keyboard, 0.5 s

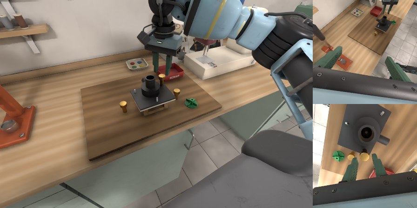R 20 259 440, -1 100 0, -88 0 47, 36. L -386 32 126, 39 67 63, 76 16 -63, 110. Base. Head -29 45. Camera 1306, 0 70 71, 100 0 0

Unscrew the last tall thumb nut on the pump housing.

R> f21 e18 x3
